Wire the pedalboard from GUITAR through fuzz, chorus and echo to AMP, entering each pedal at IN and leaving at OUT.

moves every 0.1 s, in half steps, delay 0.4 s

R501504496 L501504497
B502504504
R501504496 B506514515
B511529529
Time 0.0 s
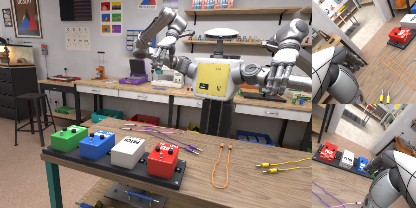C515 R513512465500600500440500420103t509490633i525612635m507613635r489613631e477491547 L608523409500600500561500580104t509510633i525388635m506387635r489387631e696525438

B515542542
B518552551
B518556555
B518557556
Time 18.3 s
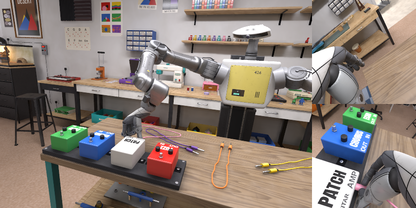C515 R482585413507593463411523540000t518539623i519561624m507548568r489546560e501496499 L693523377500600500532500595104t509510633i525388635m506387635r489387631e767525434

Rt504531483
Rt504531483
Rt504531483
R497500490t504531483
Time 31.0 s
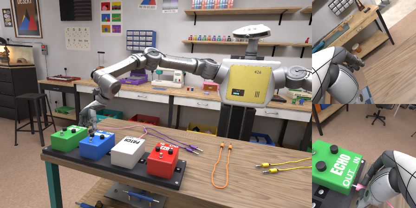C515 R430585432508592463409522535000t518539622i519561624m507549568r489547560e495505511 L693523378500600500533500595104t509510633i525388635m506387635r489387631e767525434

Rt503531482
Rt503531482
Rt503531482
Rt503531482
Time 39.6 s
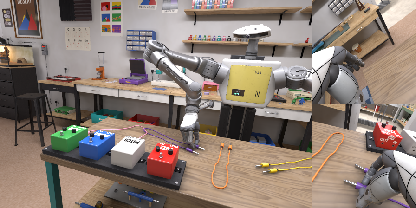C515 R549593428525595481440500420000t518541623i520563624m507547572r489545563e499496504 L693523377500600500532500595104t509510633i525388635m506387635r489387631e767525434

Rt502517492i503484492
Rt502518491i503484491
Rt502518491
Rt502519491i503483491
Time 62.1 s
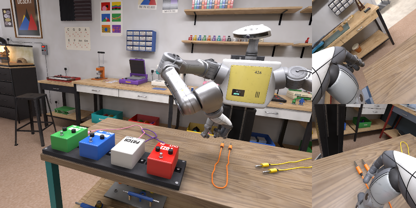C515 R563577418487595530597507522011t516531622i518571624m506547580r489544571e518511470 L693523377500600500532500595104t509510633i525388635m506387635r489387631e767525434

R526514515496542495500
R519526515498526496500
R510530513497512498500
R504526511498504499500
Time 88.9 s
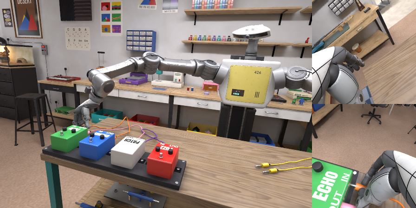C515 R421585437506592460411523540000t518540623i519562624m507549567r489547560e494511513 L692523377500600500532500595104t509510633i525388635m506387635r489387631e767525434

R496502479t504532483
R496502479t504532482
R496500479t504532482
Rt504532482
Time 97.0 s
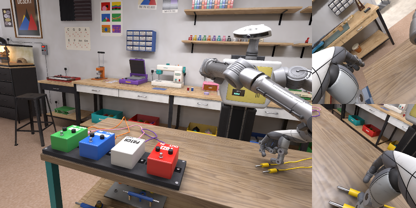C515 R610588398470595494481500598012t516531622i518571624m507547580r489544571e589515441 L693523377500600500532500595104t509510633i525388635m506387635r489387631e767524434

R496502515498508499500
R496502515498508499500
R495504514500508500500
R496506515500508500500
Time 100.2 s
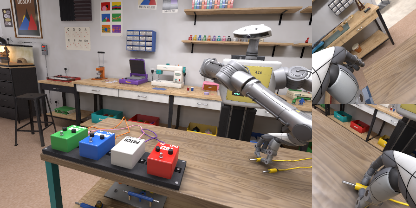C515 R608591403469595499497500600000t518539622i521561623m507547570r489545561e582516441 L693523377500600500532500595104t509510633i525388635m506387635r489387631e767524434

R399494526497478500500t502522490i504480488
R389500531496476499500t503524488i505478486e413456529
R385500533496476499500t503527486i506475484e416454534
R385502533496476499500t503530484i506473481
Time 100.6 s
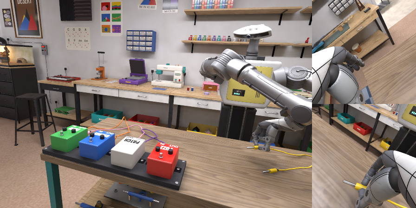C515 R601579404470595496492501600000t518539622i519561624m507548568r489546560e574505443 L693523377500600500532500595104t509510633i525388635m506387635r489387631e767524434

R383502531496476499500t503530483
R383502531497474498500t503530483
R383500531498474499500t503530483
R383500531496474499500t503530484
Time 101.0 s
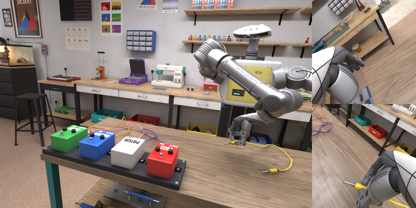C515 R579578410472595488475505597000t518539622i519561623m507548568r489546560e555495449 L693523377500600500533500595104t509510633i525388635m506387635r489387631e767524434

R383500531496476499500t503530484
R383500531496476499500t503530483e432474569
R383502531496474499500t503530483e437476573
R386502531497474498500t503530483
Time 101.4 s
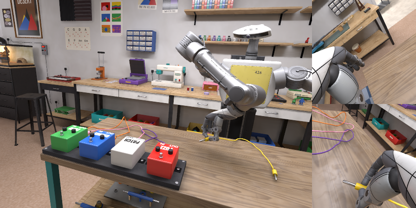C515 R555578415476595480457508590000t518539622i519561623m507548568r489546560e536489460 L693523377500600500532500595104t509510633i525388635m506387635r489387631e767525434

R385502533497476498500t503530483
R383502531497476498500t503530483
R383502531497474498500t503530483
R383502531497474498500t503530483e454496586
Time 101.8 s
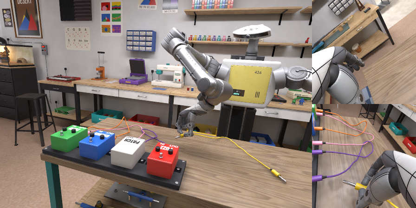C515 R530578421482595473441512580000t518539622i519561623m507548568r489546560e521484475 L693523377500600500533500595104t509510633i525388635m506387635r489387631e767525434

R384500530495476496500t503530483e461498584
R384500530495476496500t503530483
R384500530496474499500t503530483
R384500530497474498500t503530483
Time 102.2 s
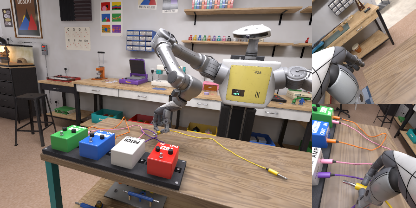C515 R506578427491594468428515567000t518539622i519561623m507548568r489546560e508483494 L693523377500600500532500595104t509510633i525388635m506387635r489387631e767525434

R387500529495476496500t503530483
R399502526495478496500t503530483
R414506517497482498500t503530483e491512528
R438520498497488500500t503530483
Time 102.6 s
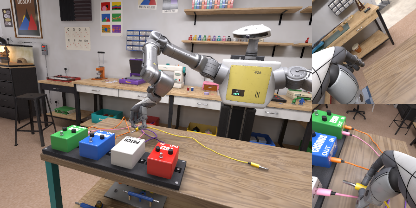C515 R482578433500594465417519552000t518539622i519561623m507548568r489546560e500484511 L693523377500600500532500595104t509510633i525388635m506387635r489387631e767525434

R461534482497494500500t503530483
R480534477t503530483
R492526481t503530483
R500512490499500502500t503528485i506475484
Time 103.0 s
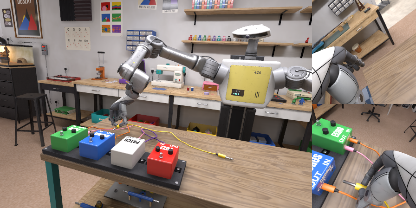C515 R461579438508593464410523538000t518539622i519561623m507548568r489546560e496488523 L692523378500600500532500595104t509510633i525388635m506387635r489387631e767525434

Rt502523489i504479488m500501499r500501499
R503500500t501517492i503484492m500501498r500501498
Rt501514493i503488494r500501499
Rt501514494m499500500
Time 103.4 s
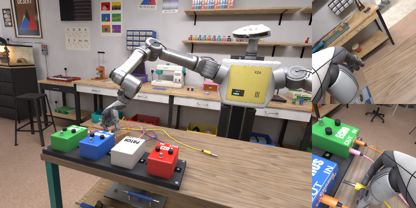C515 R454585435510593464409523535000t518539622i519561623m507548568r489546560e495493518 L692523377500600500532500595104t509510633i525388635m506387635r489387631e767525434

Rt501514493m500500501r500500501
Rt501515493i500487493
Rt501516493i500486492
R501498498501502498500t501517493i501485492
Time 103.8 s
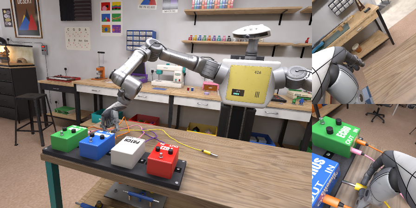C515 R454586434509593464409523535000t518539622i521561624m507549566r489547559e496493517 L693523378500600500532500595104t509510633i525388635m506387635r489387631e767525434

R499496494504506498500t502517492
R499496492504510498500t501517492
R499496492504510498500t502517492
R499498492503506500500t502517492
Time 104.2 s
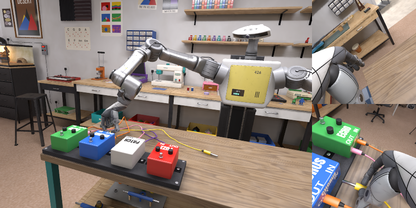C515 R455586434509593464409523535000t518539622i519561624m507549567r489547560e496493517 L692523377500600500532500595104t509510633i525388635m506387635r489387631e767525434

R499500492t501517492
R496500492t501517492
R496500492t501517492
R499500492t501517492
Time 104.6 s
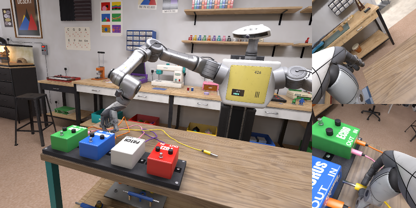C515 R454585432509594466412523541000t518539622i519561624m507549567r489547560e496494513 L692523377500600500532500595104t509510633i525388635m506387635r489387631e767525434

R499500492t501517492
R497500490t501517492
R496500492500502500500t501517492
R498502493t501517492
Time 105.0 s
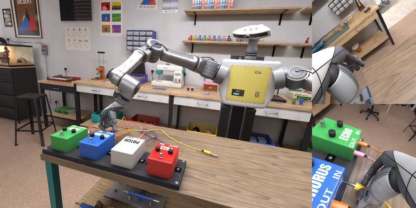C515 R453585430508594466412523542000t518539622i519561624m507549567r489547560e497494511 L692523377500600500532500595104t509510633i525388635m506387635r489387631e767525434

R499502492t502519491i503484491
R497500490t502522489i503481488r500499501
R497500488t503525487i505478486
R495502486t503527485i505475484
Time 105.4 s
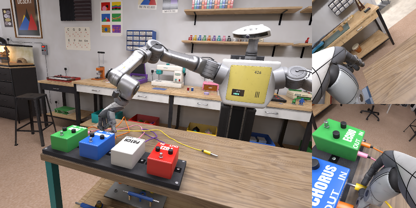C515 R452585428508594466412523542000t518539622i519562624m507549567r489547560e497495509 L693523377500600500532500595104t509510633i525388635m506387635r489387631e767525434

R497500488t503530483i505473481
R497500488t504530483
R497500485t504530483
R495500481t504530483
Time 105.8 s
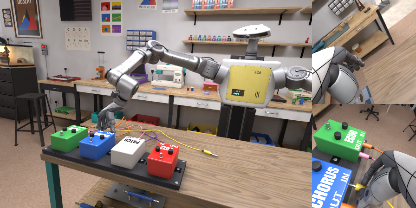C515 R452585427508594466412523542000t518539622i520562624m507549567r489547560e498496507 L693523378500600500533500595104t509510633i525388635m506387635r489387631e767525434

R493500480t503529484i506472479
R493500480t504529484
R493500480t504530484
Rt503530484i506472480
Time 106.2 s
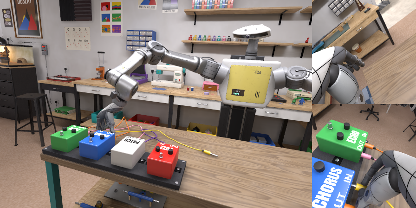C515 R452585426508594467412523542000t518539622i519562624m507549567r489546560e498497506 L693523378500600500533500595104t509510633i525388635m506387635r489387631e767525434

Rt504530484
R501498496t503530484
Rt503530484
Rt503530484
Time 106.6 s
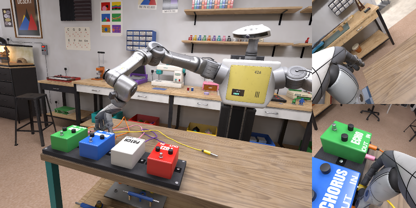C515 R450585423508594467412523542000t518539622i519561624m507549567r489546560e499498503 L693523377500600500532500595104t509510633i525388635m506387635r489387631e767525434

Rt503530484
Rt503530484
R501500498t503529484
R502500504t503526487i505476483
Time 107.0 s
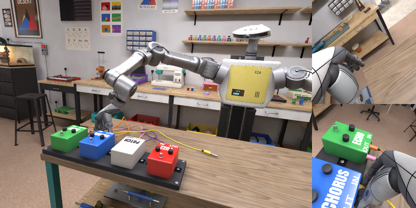C515 R450585422508594466412523542000t518539623i519562624m507549567r489546560e499498503 L693523378500600500532500595104t509510633i525388635m506387635r489387631e767525434

R504500505t501511495i502489494
Rt500499500i499500500
Ri500501500
Rt500499500i500501500
Rt500499500i500501500
Rt500497500i500502500
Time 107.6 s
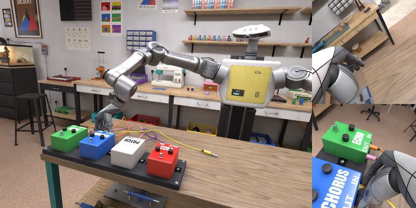C515 R451585423508594466412523542000t518539622i519562624m507549567r489546560e498498504 L692523377500600500532500595104t509510633i525388635m506387635r489387631e767525434

Rt499494500i499506500m500499503r500499502
Rt499496500i499506500m500499506r500499505
Ri500503500m500499506r500497507
R500498503m499500507r500498507
R502492501m499500506r500499505
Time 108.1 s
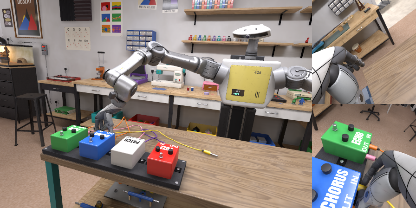C515 R451585423508594466412523542004t517536623i519565624m507549567r489546561e498498504 L693523377500600500532500595104t509510633i525388635m506387635r489387631e767525434

R502484501m500499505r500500503
R508470506500498500500m500500502
R519460515500494500500t500499500i499500500m500500502r500500501
R539466515500486503500t500498500i499502500m500500501
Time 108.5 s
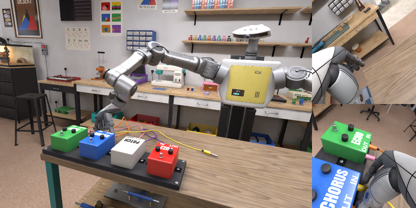C515 R451585423508594466412523542009t517533623i519569624m507548576r489543569e498498504 L692523377500600500532500595104t509510633i525388635m506387635r489387631e767525434

R561484509501478506500
R586496500501466506500e504466518
R606500496501458506500
R619500495501454508500
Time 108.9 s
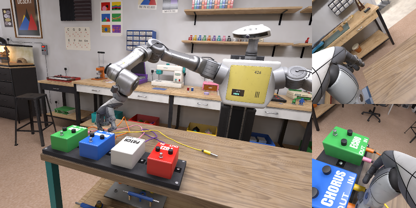C515 R453578424509594467411522539009t517533623i518569624m507547579r489543571e498494507 L692523377500600500532500595104t509510633i525388635m506387635r489387631e767525434

R622502498501452508500
R625502497500450507500
R625502497498450506500
R624502496498450506500e508482496
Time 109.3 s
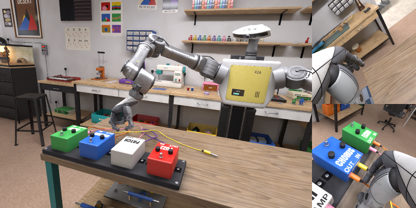C515 R472577424512594470403517515011t516531623i518571624m507547580r489543571e498487513 L693523377500600500532500595104t509510633i525388635m506387635r489387631e767524434

R624500496498450506500e510480490
R625502497496450505500e511484483
R625502497495452506500e510490477
R622502498494452505500e513490473
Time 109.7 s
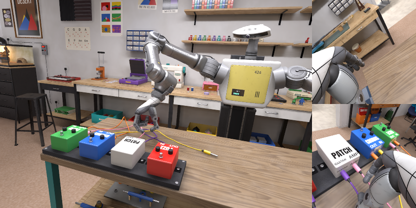C515 R499577424516595474403511479011t516531623i518571624m507547580r489543571e499483515 L693523377500600500532500595104t509510633i525388635m506387635r489387631e767524434

R620502498495452504500e514490468
R610502498495456504500e514490468
R594504499496462502500
R568514497497472500500
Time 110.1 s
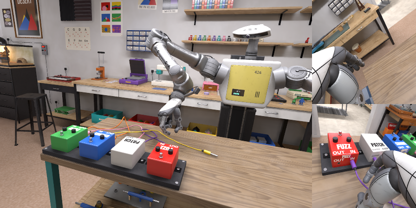C515 R525577423520595478416505446011t516531623i518571624m507547580r489543571e501481512 L693523377500600500532500595104t509510633i525388635m506387635r489387631e767524434

R545524494497484500500
R525530497498492499500
R511526498
R506516499498500499500
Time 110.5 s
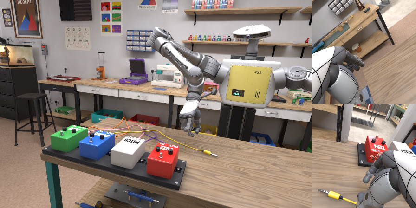C515 R547577422523595481436501423011t516531623i518571624m507547580r489543571e504480504 L693523377500600500532500595104t509510633i525388635m506387635r489387631e767525434

hold
hold
hold
R503508500
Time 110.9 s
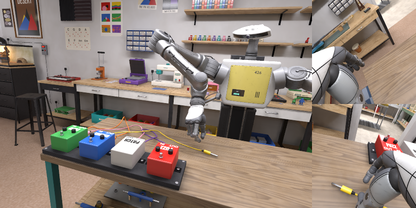C515 R552583421525595482441500420011t516531623i518571624m507547580r489543571e505483499 L693523377500600500532500595104t509510633i525388635m506387635r489387631e767525434

R509514494
R518520486500502500500
R525524481
R521528483
R513530490e513512470
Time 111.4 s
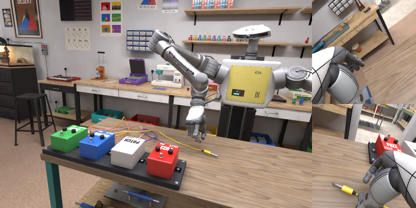C515 R553583420525595481440500420011t516531623i518571624m507547580r489543571e505484497 L693523377500600500532500595104t509510633i525388635m506387635r489387631e767525434

R507528498
R502522501
R500518503
R499514502
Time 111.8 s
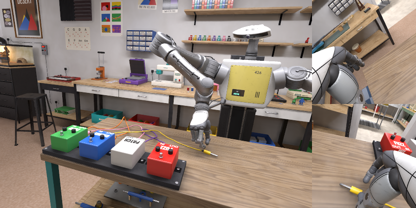C515 R557588416524595482440500420011t516531623i518571624m507547580r489543571e508487490 L693523377500600500532500595104t509510633i525388635m506387635r489387631e767525434

hold
hold
Rt500502500i500497500
Rt501506500i501494500
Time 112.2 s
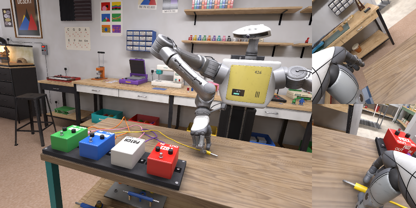C515 R558593416525595481440500420011t516531623i518571624m507547580r489543571e509490487 L693523377500600500532500595104t509510633i525388635m506387635r489387631e767525434

hold
Rt501506500i501494500
Rt501506500i500494500
Rt501506500i500494500
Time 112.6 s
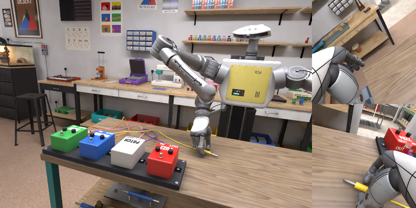C515 R558593416524595481440500420011t517532623i518571624m507547580r489543571e509491487 L693523377500600500532500595104t509510633i525388635m506387635r489387631e767524434

Rt501506498i501493497
Rt502517492i504482489m500500498r500500497
Rt503527485i506473481m500500496
Rt504531483i507472480r500500497
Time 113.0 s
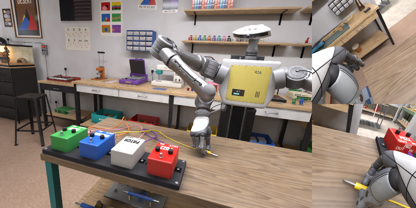C515 R558593416524595481440500420001t518539623i519564625m507547580r489543571e509491487 L693523377500600500532500595104t509510633i525388635m506387635r489387631e767524434

Rt504532483i507471480m500500497r500500497
Rt504532482m500500497r500500497
Rt503527486i505475484m500500497r500500497
Rt502522489i504479488m500500497r500501497
